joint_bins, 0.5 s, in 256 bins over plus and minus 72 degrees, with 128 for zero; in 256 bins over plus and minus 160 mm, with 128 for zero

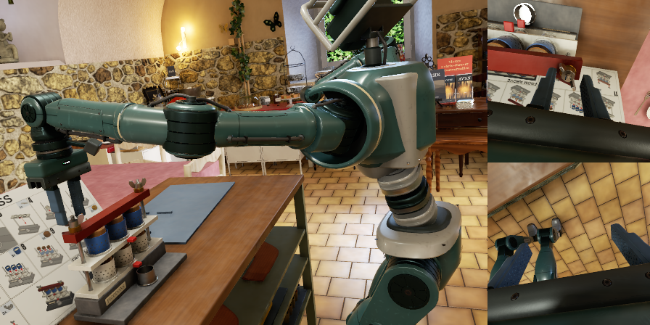R joints -28 116 18 125 102 -67 43, 349 -329 982, 0 0 -100, 0 -100 0, 110. L joints 116 66 -108 58 -84 100 -1, 469 574 1092, 0 0 -100, -15 99 0, 34. Torso joints 413. Base. Camera -255 984 1341, 56 -79 -25, -83 -55 -13

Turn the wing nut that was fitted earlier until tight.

128 128 128 128 128 128 128 255 146 144 135 154 122 150 139 79 128 128 128 128
